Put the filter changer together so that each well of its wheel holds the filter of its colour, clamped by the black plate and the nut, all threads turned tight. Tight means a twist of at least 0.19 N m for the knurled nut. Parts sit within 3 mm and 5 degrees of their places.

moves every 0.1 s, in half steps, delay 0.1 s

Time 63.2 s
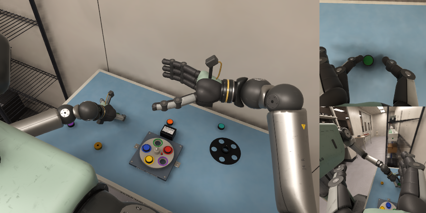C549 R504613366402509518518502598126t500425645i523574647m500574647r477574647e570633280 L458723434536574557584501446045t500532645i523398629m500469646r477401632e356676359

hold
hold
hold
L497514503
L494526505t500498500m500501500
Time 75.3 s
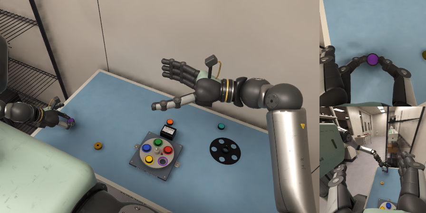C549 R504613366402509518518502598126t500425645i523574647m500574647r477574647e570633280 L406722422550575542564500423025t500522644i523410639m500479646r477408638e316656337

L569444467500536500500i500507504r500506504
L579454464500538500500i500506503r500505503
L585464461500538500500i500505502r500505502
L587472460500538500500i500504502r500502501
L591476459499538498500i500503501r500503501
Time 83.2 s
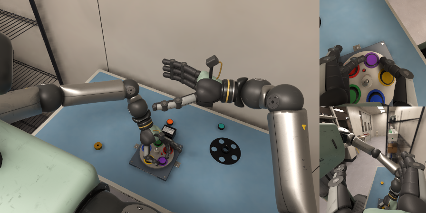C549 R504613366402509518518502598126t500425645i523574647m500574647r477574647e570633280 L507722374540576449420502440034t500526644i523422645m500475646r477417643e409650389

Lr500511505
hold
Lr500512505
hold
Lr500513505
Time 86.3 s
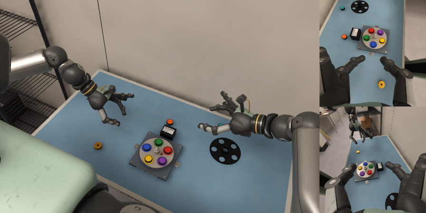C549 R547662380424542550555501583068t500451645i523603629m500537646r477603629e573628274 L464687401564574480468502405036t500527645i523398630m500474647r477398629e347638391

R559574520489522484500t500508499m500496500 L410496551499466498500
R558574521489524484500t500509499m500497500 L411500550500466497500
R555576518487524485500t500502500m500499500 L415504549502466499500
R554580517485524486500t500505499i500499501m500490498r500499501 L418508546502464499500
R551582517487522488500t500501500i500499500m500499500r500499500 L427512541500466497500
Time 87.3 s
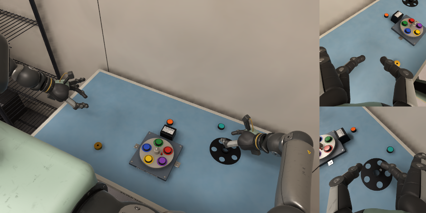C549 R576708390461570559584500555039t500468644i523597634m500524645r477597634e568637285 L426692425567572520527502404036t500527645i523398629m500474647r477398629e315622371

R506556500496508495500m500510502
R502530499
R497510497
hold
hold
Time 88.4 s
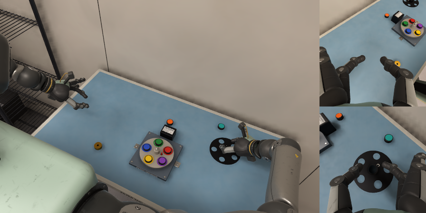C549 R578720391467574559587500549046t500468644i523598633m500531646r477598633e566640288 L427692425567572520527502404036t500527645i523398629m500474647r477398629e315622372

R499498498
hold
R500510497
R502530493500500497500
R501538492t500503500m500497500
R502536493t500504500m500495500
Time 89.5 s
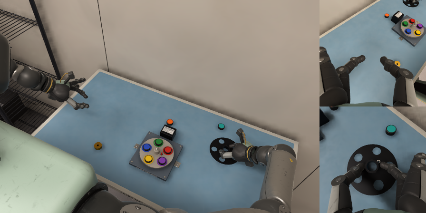C549 R579729390468575559587499549034t500472644i523598633m500524645r477598633e564643291 L427692424567572520527502404036t500527645i523398629m500474647r477398629e315622372

Rt500508498i500499500m500488496r500499500
Rt500514496i500495504m500478492r500495504
Rt500514495i500494505r500494505
R495484497t500516495i500494505m500479492r500494505
R492462497i500494505r500494505
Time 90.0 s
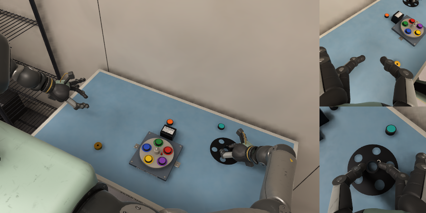C549 R579729390468575558587499549029t500474644i523597634m500521645r477597634e564643291 L427692424567572520527502404036t500527645i523398629m500474647r477398629e315622372

R480444496500510500500i500493505r500493505
R464436492500524500500i500494504r500494504
R448436489500532500500
R440444491501536502500i500497502m500478492r500497502e498514430
R433456492501536502500i500497502r500497502
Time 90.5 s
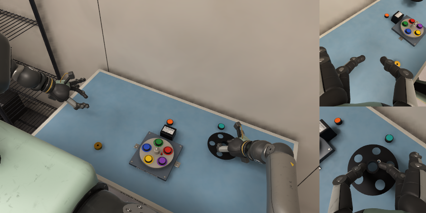C549 R572716389478575562594499535029t500475644i523588640m500521645r477588640e567643275 L427692424567572520527502404036t500527645i523398629m500474647r477398629e315622372

R430466492501536502500
R428472493501536502500
R425478493500536500500
R424482491500536500500
R424484491501536502500e469548510
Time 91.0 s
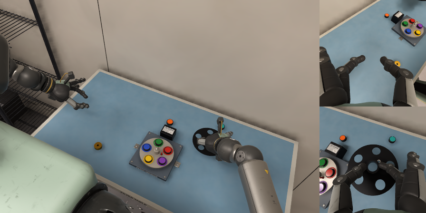C549 R554707387500575566600499501029t500476644i523586642m500522646r477586642e565647265 L427692424567572520527502404036t500527645i523398629m500474647r477398629e316622372

R425488493503536500500e439584515
R425492493500536500500e411608519
R427494492500536500500e403600522
R427496492500538500500e419574522
R428498493499536498500e458534531
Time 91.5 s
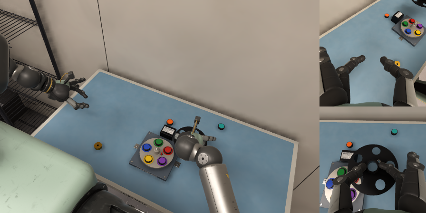C549 R534704386522574563594500467029t500476644i523585642m500522646r477585642e547668268 L427692424567572520527502404036t500527645i523398629m500474647r477398629e316622372

R427500494500536500500e502496551
R431504493500538500500e527472577
R435506492500538500500e526462598
R437508494500536500500e514458612
R438512492500536500500e496456622
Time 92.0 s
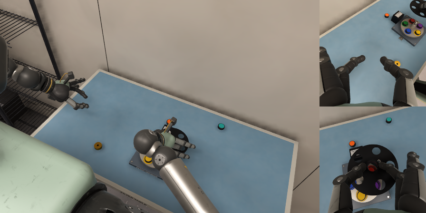C549 R515704384543574551577500436029t500476644i523585642m500522646r477585642e546667285 L427692424567572520527502404036t500527645i523398629m500474647r477398629e316622372

R444514493500536500500e478458622
R452516493498536501500e462466612
R468526493498530501500e458480580
R482538494500518500500e467498541
R496534495500508500500e479510513
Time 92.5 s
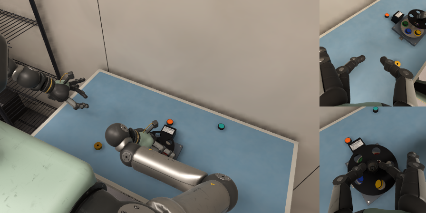C549 R502709383557575534552499415029t500476644i523585642m500522646r477585642e540657314 L427692425567572520527502404036t500527645i523398629m500474647r477398629e316622372

R499518496
hold
hold
hold
R503504500497506500500
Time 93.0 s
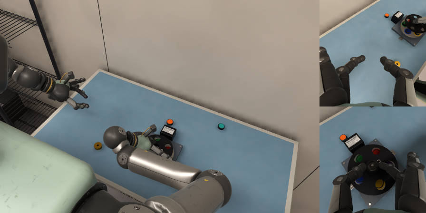C549 R501714383559574532549499413029t500476644i523585642m500522646r477585642e538658316 L427692424567572520527502404036t500527645i523398629m500474647r477398629e316622372

R504512502497512500500
R504514502497510500500
R502510499
R500504497500500500500
R500500497
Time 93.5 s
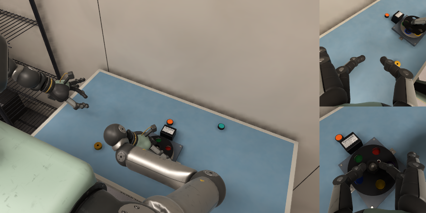C549 R502717384561575527544496410029t500476644i523585642m500522646r477585642e535660317 L427692425567572520527502404036t500527645i523398629m500474647r477398629e316622372

hold
hold
hold
R502498496
hold
hold
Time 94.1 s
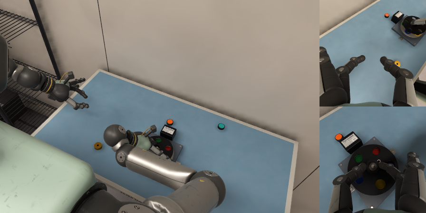C549 R502717383561575527544497410029t500476644i523585642m500522646r477585642e535660317 L427692425567572520527502404036t500527645i523398629m500474647r477398629e316622372

hold
R502504496
R502508496
R500510497
R502510499
hold
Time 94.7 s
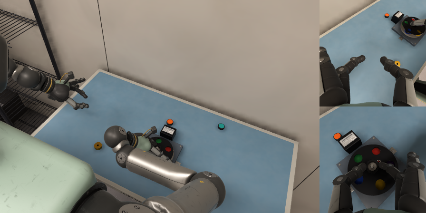C549 R502719383561575527544497410029t500476644i523585642m500522646r477585642e534661316 L427692425567572520527502404036t500527645i523398629m500474647r477398629e316622372

R500500497
hold
hold
Rt500507498m500488496 L479496503505494503500
R500498497t500501500m500499500 L456494507511490507500
Rt500499500m500501500 L438492508516484510500
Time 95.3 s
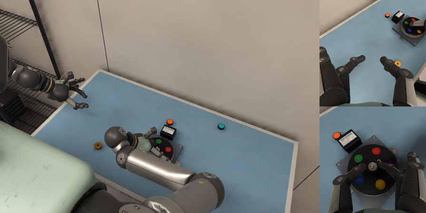C549 R502720383561575527544497410029t500476644i523585642m500522646r477585642e534661316 L425692425566572522528504404036t500527645i523398629m500474647r477398629e315621371

L433492510518482511500
R502498496t500499500m500500499 L433490510519480513500
Rt500499500m500500499 L437490512519478516500
R502492499t500496500m500504500 L444494508517480514500
R502482499t500495500 L450500509517480514500
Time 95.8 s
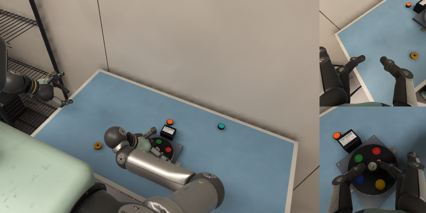C549 R502720383561575527544497410033t500473644i523585642m500524646r477585642e534661316 L407690429552573544543522413036t500527645i523398629m500474647r477398629e308606364

R500466497t500496500i500503498r500503498 L458508507516480515500
R500450497t500498500i500509494m500503500r500509494 L469516503513480515500
R500434497i500512491r500512491 L484510500509488511500
R503448497t500499501i500511491m500502501r500511491
R503474497501500502500i500507494r500507494
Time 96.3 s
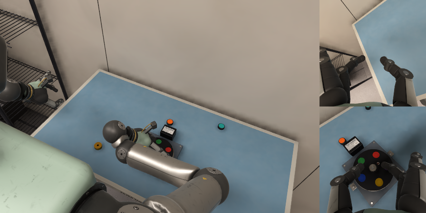C549 R502709383560575527544497410042t500469644i523593637m500529646r477593637e537657318 L396692432534572560552539424036t500527645i523398629m500474647r477398629e307603363

Ri500507494r500507494
L500498497
Ri500506495r500506495
R503500500i500505495r500505495 L503500495500502500500t500502500m500499500
R520498511503494497500i500504496r500504496 L521510479494510502500t500505500m500495500
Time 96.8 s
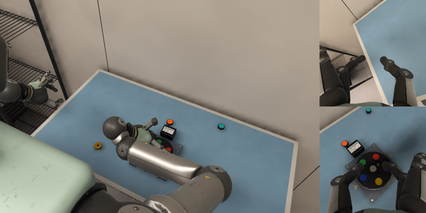C549 R502706383560575527544497410044t500468645i523598633m500530647r477598633e538656318 L396693432534572561552539424036t500527645i523398629m500474647r477398629e307603363

R545494525509488495500i500503497r500503497 L541520462488518508500t500506500m500494500
R570492535512484492500i500502498r500502498 L556524455484524511500
R582490540513480491500 L561524451482528513500
R586490539515476490500 L558522451482530516500
R584488533513474491500e536496450 L555520453483530517500e545570540
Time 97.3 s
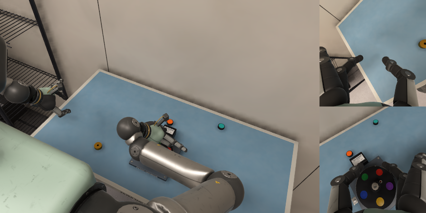C549 R518705393560568542556502417044t500468645i523598633m500530647r477598633e548653309 L409699421538582543532533411047t500533645i523398629m500468647r477398629e312618369

R583486529511472491500i500502498r500502498e525518428 L553518454483528517500
R583486523509470489500e512544397 L550518454484528519500
R581486512509468489500i500505495r500505495 L549520456486530520500
R578486502508468491500i500506495r500506495 L550518457487530522500
R577488492503466492500 L549520458487530522500e589536558
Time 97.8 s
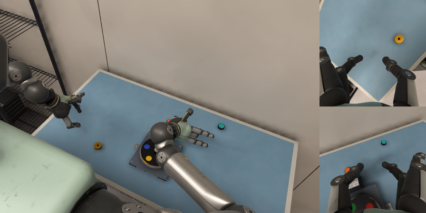C549 R538701400552560561575503434044t500468645i523597634m500530647r477597634e552660290 L421704410533592523504523403048t500533645i523398629m500468647r477398629e325632378

R572488483501464492500i500504496r500504496e512504403 L547522460488530523500e589512561
R562490474498466494500i500502498r500502498e527478424 L544522465490530522500e589500558
R555490466495466497500e535460436 L544524465491530523500e594496554
R547490457492466499500e538448443 L539528466494530524500e595486550
R542488448490468501500e541438449 L534532469495528522500e593478544
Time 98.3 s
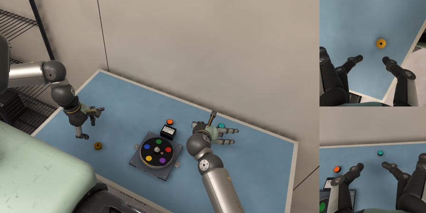C549 R556698396533557575592497461044t500468645i523602630m500530647r477602630e556659265 L434710400517598506471511405048t500533645i523398629m500468647r477398629e349636393

R538488436489468502500e544428449 L526540475497528521500e588482535
R532486430484468503500 L517542483497524518500e575490523
R527484424481468506500 L506526492498514510500
R522480421481472506500 L500508497500504503500
R513482429484478506500 L496500498
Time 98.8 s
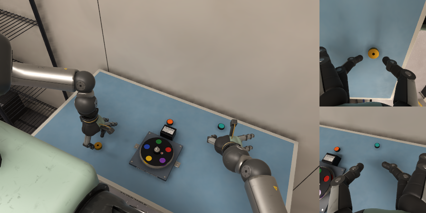C549 R566695379509567574600497491044t500468645i523602630m500530647r477602630e567639251 L440720395500600502450502414048t500533645i523398629m500468647r477398629e369633401

R507484447488484505500
R502492472493492504500
R499498490
hold
hold
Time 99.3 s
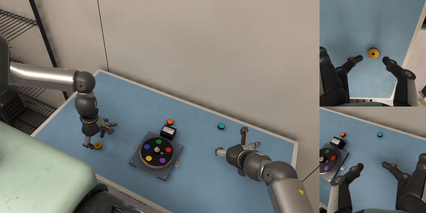C549 R568693367498574567600500503044t500468645i523602630m500530647r477602629e570626245 L440720395500600502450502413048t500533645i523398629m500468647r477398629e369633401

hold
hold
R496498498 L496498498
R494498500
hold
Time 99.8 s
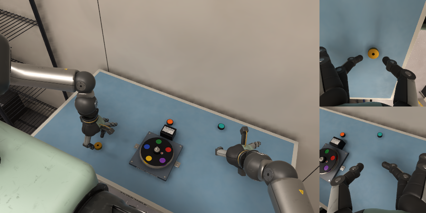C549 R568693367498574567600500503044t500468645i523602630m500530647r477602629e570626245 L440720395500600502450502413048t500533645i523398629m500468647r477398629e369633401

L497500500
hold
hold
L497516500e504496502
L496534501t500498500m500502500e508494503
L496536501t500495500m500506500e508494503
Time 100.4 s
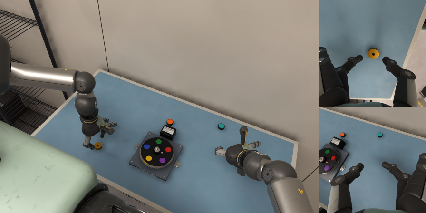C549 R567693368498574567600500503044t500468645i523602630m500530647r477602629e570626245 L439722395500600502450502413048t500533645i523398629m500468647r477398629e369633401

L497526500e507498502
L499514498t500499500m500503499
Lt500494499i500501501m500509498r500502502
Lt500499500i500500499m500502500r500499500
Lt500495499i500501501m500506499r500502501
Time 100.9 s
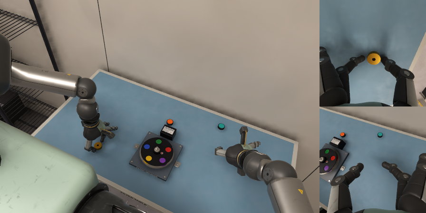C549 R567693368498574567600500503044t500468645i523602630m500530647r477602629e570626245 L439728395500600502450501413037t500529645i523398629m500475646r477398630e371632402

Lt500491498i500504503m500511497r500505504
Lt500487497i500505504m500518494r500507506
Lt500488497i500507505m500517494r500505504
L499494498t500487497i500506505m500518494r500504503
L502474499i500507505r500504503e507478508
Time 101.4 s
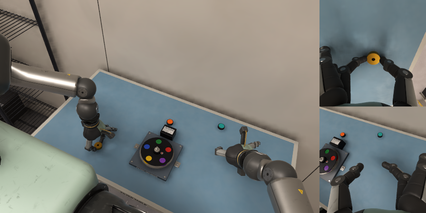C549 R567693368498574567600500503044t500468645i523602630m500530647r477602629e570626245 L439728395500600502450502413028t500525644i523404635m500480646r477406636e370632402

L509452498500502500500i500507504e514454517
L526434493500510500500t500488496i500505503r500503502e536430524
L546428489500516500500i500506503e561416525
L568432487500522500500i500507504e582412519
R499498498 L579444485500526500500e589436508
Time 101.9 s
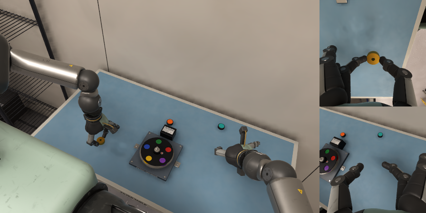C549 R567693368498574567600500503044t500468645i523602630m500530647r477602629e570626245 L445715394500600502444502417027t500524645i523413641m500479646r477411640e378618406

L592456484500526500500i500506503r500501500e604446498
L595468485498526501500e604460490
L596478483500528500500r500502501e601478482
L598486482499528498500i500502501r500505503e595492476
L598492482499528498500e599496471
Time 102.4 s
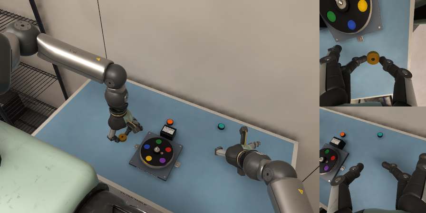C549 R567693368498574567600500503044t500468645i523602630m500530647r477602629e570627245 L470705391500600502426501433027t500524645i523421645m500479646r477413641e404605405

L598498482502528499500
L589506484502528499500
L580512486502528499500
L566518488500526497500
L545522491500522497500
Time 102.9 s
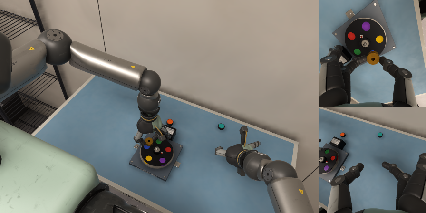C549 R567693368498574567600500503044t500468645i523602630m500530647r477602629e570626245 L496706387500600502411500455027t500524645i523422645m500479646r477417644e429605395

L520514496502512499500
L504504499
hold
hold
L494504500
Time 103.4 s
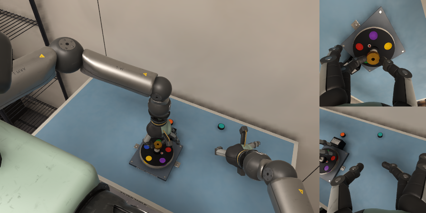C549 R567693368498574567600500503044t500468645i523602630m500530647r477602629e570626245 L503709386500600502406501465027t500524645i523422645m500479646r477417644e435607390

L493510498
L494512500
L496510498
L496508498
L496506498
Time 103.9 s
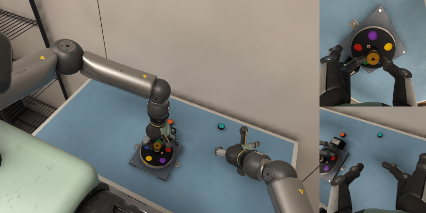C549 R567693368498574567600500503044t500468645i523602630m500530647r477602629e570626245 L502712386500600502407501465027t500524645i523422645m500479646r477417644e435609390

L497506500
L497504500
hold
hold
L496498498
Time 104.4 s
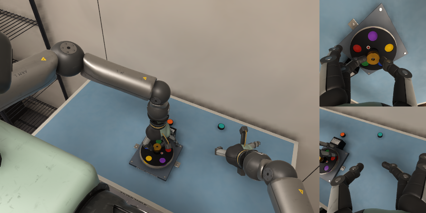C549 R567693368498574567600500503044t500468645i523602630m500530647r477602629e570626245 L502714386500600502407501465028t500524645i523422645m500479646r477417644e435610390

hold
L496498498498508501500
L499498498500546500500t500490497m500517494e515482493
L499498498500588500500
L499496498500608500500
L499496498500612500500m500516494
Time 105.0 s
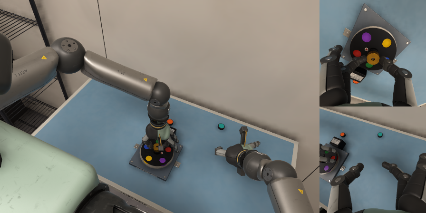C549 R567693368498574567600500503044t500468645i523602630m500530647r477602629e570626245 L502714386500600502400500508028t500524645i523422645m500479646r477417644e437607389

L499498498502610499500t500490497
L499498498502610499500e512486492
L499496498500610500500m500516495e510494494
L499498498500608500500e507502496
L499498498502608499500e503506495
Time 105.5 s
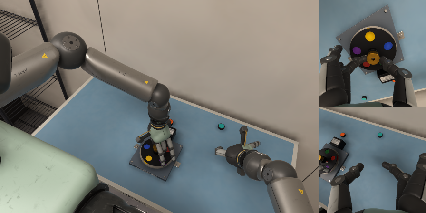C549 R567693368498574567600500503044t500468645i523602630m500530647r477602629e570627245 L502714386500600501466499594028t500524645i523422645m500479646r477417644e439601387

L499498498502610499500e505502496
L499498498500610500500e507504496
L500498500500612500500e507506496
L500498500502612499500e504506499
L499498498502608499500e505502496
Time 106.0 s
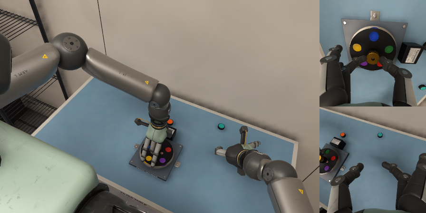C549 R567693368498574567600500503044t500468645i523602630m500530647r477602629e570626245 L502714385499600501556500583028t500524645i523422645m500479646r477417644e439602387

L500498497502610499500e506500492
L500498497502612499500e504504499
L500498497500608500500e505508496
L500498497500610500500e506504498
L500498497500610497500e500502500
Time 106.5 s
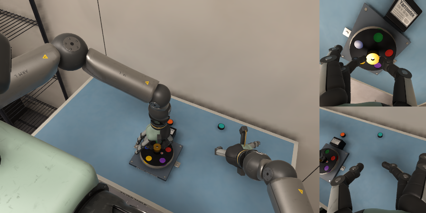C549 R567693368498574567600500503044t500468645i523602630m500530647r477602629e570626245 L502714385498600502600502494028t500524645i523422645m500478646r477417644e440602387

L500498497500610497500e501500502
L499498496500612500500e506500498
L499498496500610500500e504504499
L500498497499610498500
L500498497499604498500
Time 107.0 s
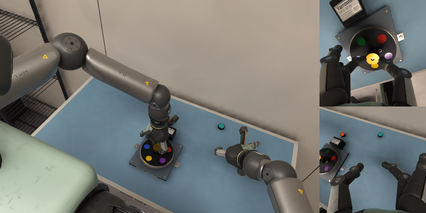C549 R567693368498574567600500503044t500468645i523602630m500530647r477602629e570627245 L502714386499600502546503411028t500523644i523422645m500478647r477417644e440602387

L499498496500566497500
L499498496500524500500
L499498496500504500500
hold
hold
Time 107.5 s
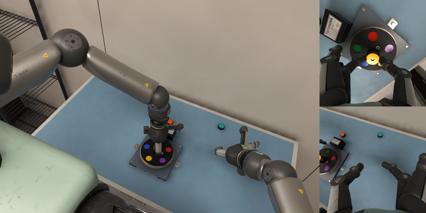C549 R567693368498574567600500503044t500468645i523602630m500530647r477602629e570627245 L502714386499600503507503400028t500524644i523422645m500478646r477417644e441598385

L499498496499498498500t500494498m500513496
Lt500498500m500504499
Lt500501500m500499500
L499500498500490500500
L497500500500454500500t500501500
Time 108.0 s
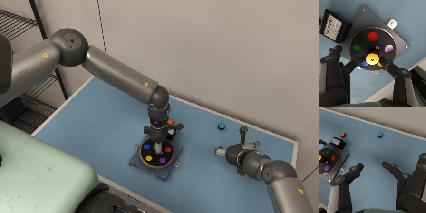C549 R567693368498574567600500503044t500468645i523602630m500530647r477602629e570627245 L502714386499600503509503400031t500524645i523422645m500476647r477417644e441598386

L496500501499416498500t500501500m500500499
L493502501499398498500t500503500m500498500
L493502501500396500500t500505500i500492496m500495500r500493496
L496500501500394500500t500505500i500486492m500496500r500489493
L496500501500394500500i500485491r500489493
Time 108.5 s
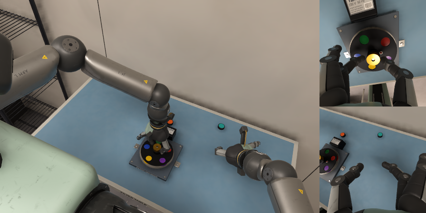C549 R567693368498574567600500503044t500468645i523602630m500530647r477602629e570627245 L502715386499600502578502438038t500528645i523419644m500473647r477414642e438605388

L494500500500394500500t500501500i500487491r500490493
L496500498500396500500i500488491r500492493
L497500500500394500500i500491493
L497500500500396500500i500494495r500496497e502514496
L496498498500398500500r500494495e505498496
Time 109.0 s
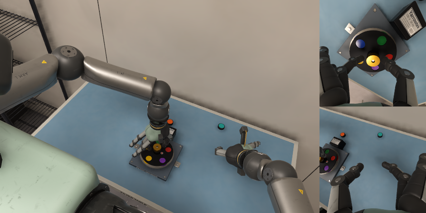C549 R567693368498574567600500503044t500468645i523602630m500530647r477602629e570627245 L502715386499600502594500533041t500530645i523400631m500472646r477404635e435614390

L497498497500396500500e505502496
L497498497499396498500e504504499
L499498498499396498500e502504499
L497498500500396500500r500499499e507502496
L497498500500394500500
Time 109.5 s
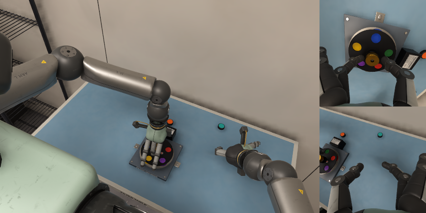C549 R567693368498574567600500503044t500468645i523602630m500530647r477602629e570626245 L502715386500600501524499597041t500530645i523398629m500472646r477398630e434614390

L499498498500394500500
L497500497499396498500e503514497
L497498500500394500500e505500496
L497498500500396500500e505498496
L499498498499396498500e506500498
